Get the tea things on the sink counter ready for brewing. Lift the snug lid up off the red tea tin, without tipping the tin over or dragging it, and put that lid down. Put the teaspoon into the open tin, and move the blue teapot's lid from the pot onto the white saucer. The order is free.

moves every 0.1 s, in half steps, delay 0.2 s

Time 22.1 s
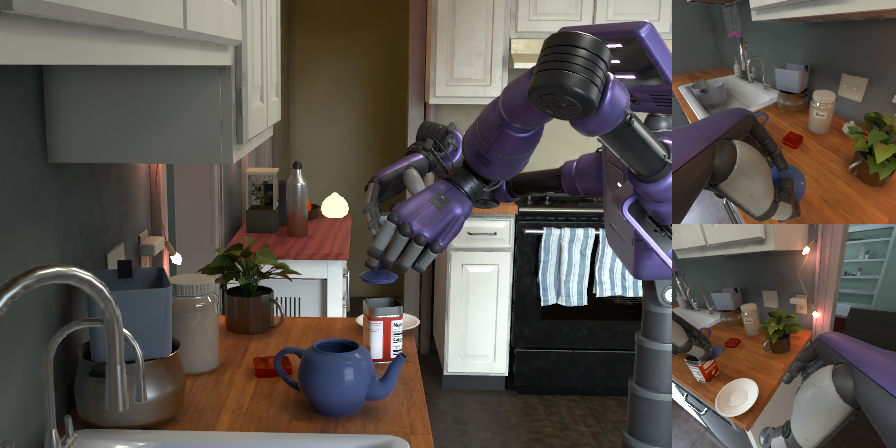C510 R541596788512579439402500481062t526521717i526643720m511576630r483570616l463568604e623588937 L525603714451583527551502586003t529440696i531400698m512421609r482425598l461427589e599494618

L521558584504524499500e443536550
L516578562504524499500e439568526
L510598533504522499500e442588499
L505600509504520499500e454586484
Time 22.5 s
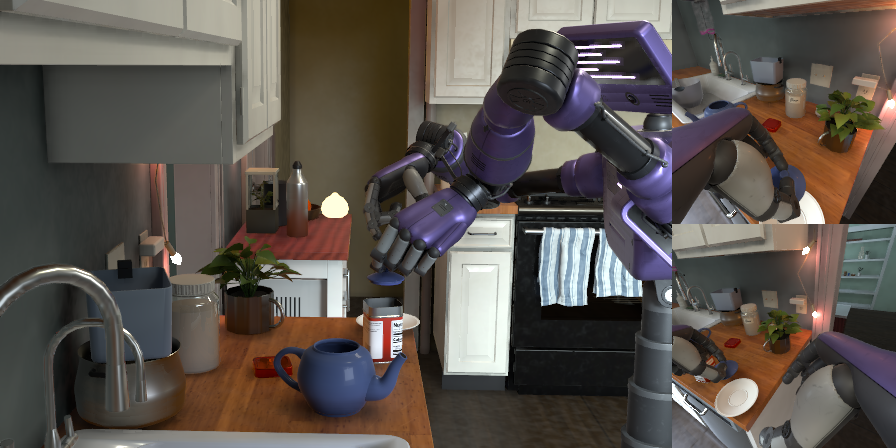C510 R541596789512579439402500481062t526521717i526643720m511576630r483570616l463568604e623588937 L529614732456583534563502577003t529440696i531400698m512421609r482425598l461427589e588498631

L506584498
L505562496504506501500
L504542501e478546497
L502530499t502494498i501507497e481540500
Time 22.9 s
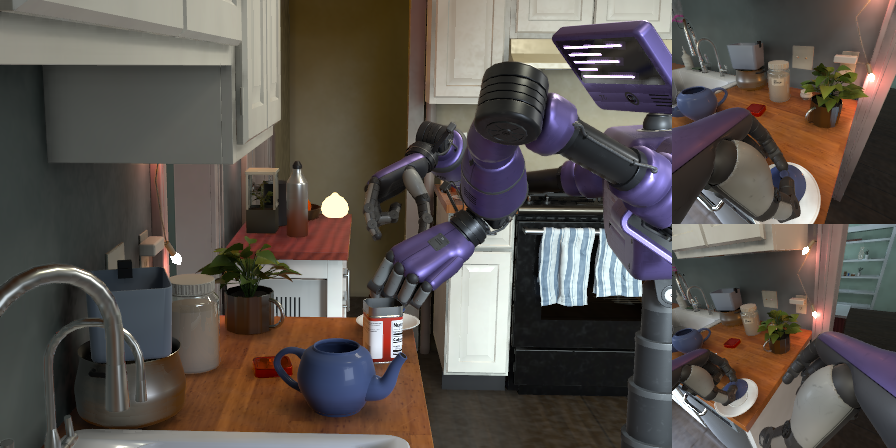C510 R541596788512579439402500481062t526521717i526643720m511576630r483570616l463568604e623588937 L530631734459583539570501571003t529440696i531400698m512421609r482425598l461427589e581510631

L504516499t500498499i500502499e486526503
Lt500501500i500499500l500500501
L504498501t500502500i500498500l500500501
Lt500503500i500497500l501500500
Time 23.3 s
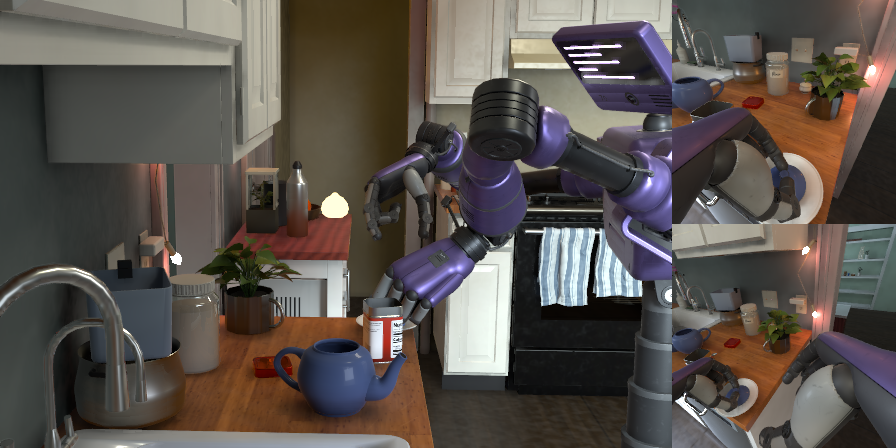C510 R541596788512579439402500481062t526521717i526643720m511576630r483570616l463568604e623588937 L530636734460582540571501571005t529441696i531399698m512421609r482425598l461427589e579514631

Lt500504500i499496500l501500500
Lt500508500i499490500m500502509r500501503l501503506
Lt500505500m500501510r500504511l500501506
Lm499501510r500502507l501502506
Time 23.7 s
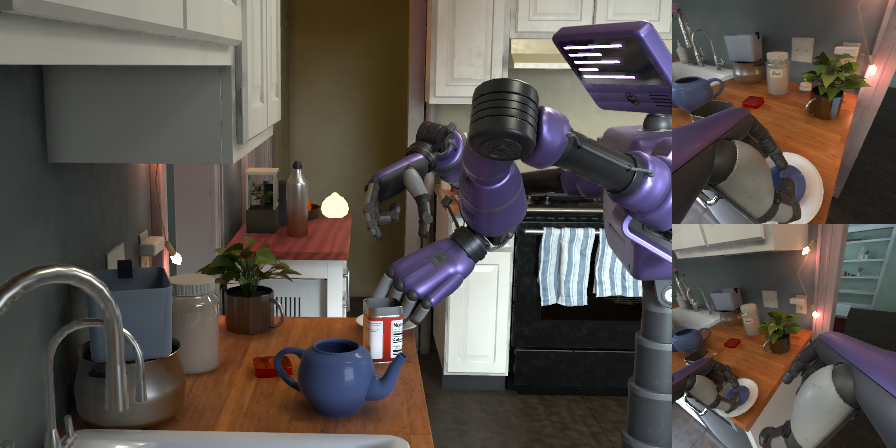C510 R541596788512579439402500481062t526521717i526643720m511576630r483570616l463568604e623588937 L530636734460583540571500571010t529445696i530394698m512421610r482425598l461427590e579514631

Lm499500510r500501504l503504506
Li500500499m500501509r500500504l502503506
Lm500501506l501501507
Lm500500503r500500504l501500503
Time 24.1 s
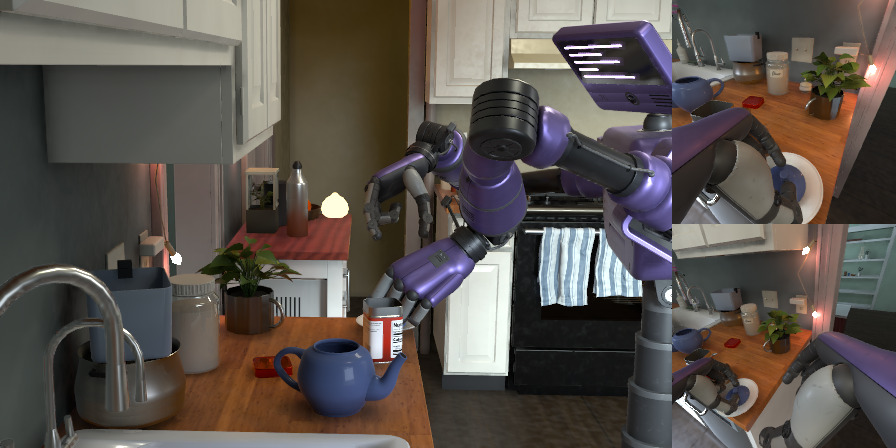C510 R541596788512579439402500481062t526521717i526643720m511576630r483570616l463568604e623588937 L530636734460583540571500571017t529449696i530387698m511424626r482429608l463432600e579514631

Lm500500502r500500504l501500502
hold
Lr500501503l500500501
hold
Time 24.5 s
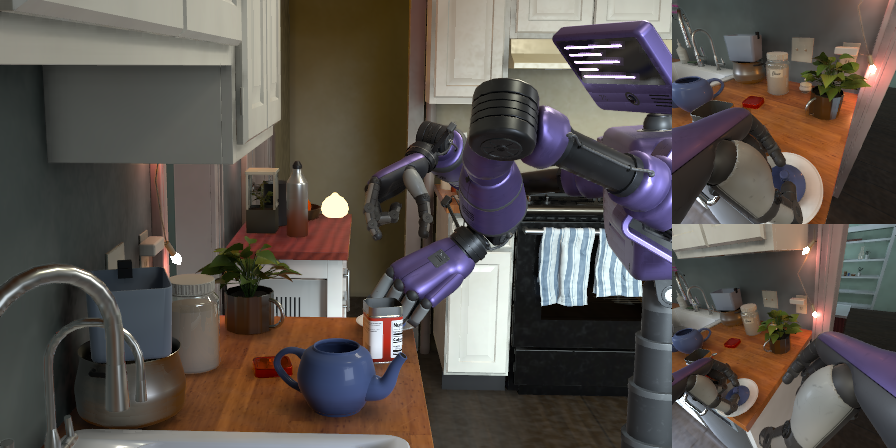C510 R541596788512579439402500481062t526521717i526643720m511576630r483570616l463568604e623588937 L530636734460583540571500571017t529449696i530387698m511424629r482429613l463432604e579514631

L502496499
L502486499
L503468501
L503440501499498498500
L504416499499494496500e526460491
